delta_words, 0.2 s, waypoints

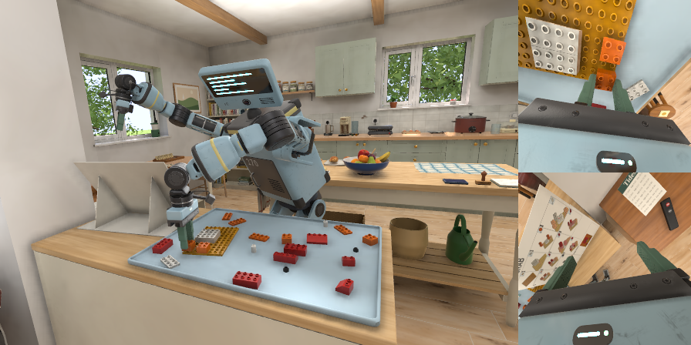R -647 19 1255, -22 97 -12, -50 -1 86, 110. L -239 366 761, 1 100 0, -20 1 -98, 31. Base. Camera 407, -1 21 98, 100 5 0

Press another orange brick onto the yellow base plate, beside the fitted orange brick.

R right 0 L down 2 away 1 close 10 B500500500
